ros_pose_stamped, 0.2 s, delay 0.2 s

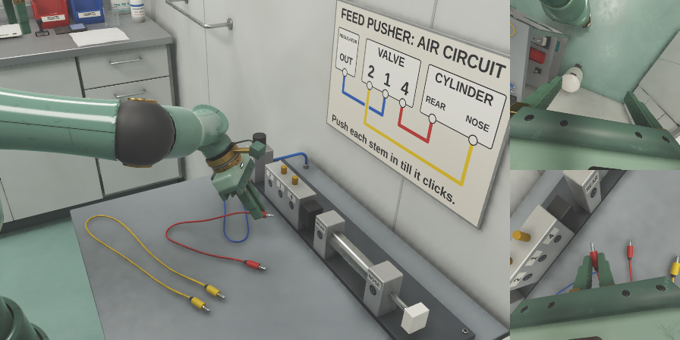R 567 -342 87, 32 -39 -87, -78 -63 -1, 12. L 351 358 365, 0 0 -100, 0 100 0, 110. Base. Camera 62 -979 680, 53 67 -52, 79 -62 0
right_pose: {position: {x: 0.5675, y: -0.3419, z: 0.0866}, orientation: {x: 0.871, y: -0.417, z: 0.235, w: 0.109}}
right_gripper: {position: 0.0120}
left_pose: {position: {x: 0.3510, y: 0.3581, z: 0.3646}, orientation: {x: 0.000, y: 1.000, z: 0.000, w: 0.000}}
left_gripper: {position: 0.1100}
base: {forward: 0.0000, left: 0.0000, turn_left: 0.000}

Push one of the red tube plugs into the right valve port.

right_pose: {position: {x: 0.5804, y: -0.3214, z: 0.0833}, orientation: {x: 0.941, y: -0.216, z: 0.253, w: 0.053}}
right_gripper: {position: 0.0004}
left_pose: {position: {x: 0.3508, y: 0.3583, z: 0.3646}, orientation: {x: 0.000, y: 1.000, z: 0.000, w: 0.001}}
base: {forward: 0.0001, left: 0.0002, turn_left: 0.000}
